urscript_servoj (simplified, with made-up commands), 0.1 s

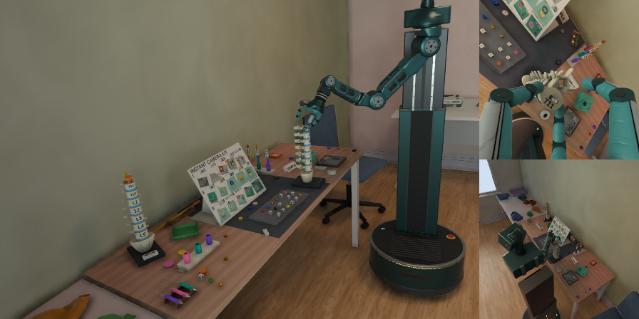R joints 63 40 84 20 -89 99, 352 -544 336, -8 -55 -83, -96 -17 21, 56, tips 0 -38 152, 43 25 152, -19 11 154. Torso joints 768. Base. Camera 2145 -4 841, -83 -44 -33, -43 90 -12
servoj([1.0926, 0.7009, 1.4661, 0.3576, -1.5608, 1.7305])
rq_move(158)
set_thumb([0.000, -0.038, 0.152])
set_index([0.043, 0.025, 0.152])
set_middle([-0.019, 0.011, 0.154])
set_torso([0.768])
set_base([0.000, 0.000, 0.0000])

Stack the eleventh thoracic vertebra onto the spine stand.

servoj([1.0928, 0.7016, 1.4634, 0.3580, -1.5586, 1.7292])
rq_move(183)
set_thumb([0.000, -0.031, 0.150])
set_index([0.043, 0.025, 0.153])
set_middle([-0.011, 0.007, 0.150])
set_base([0.000, 0.000, -0.0004])
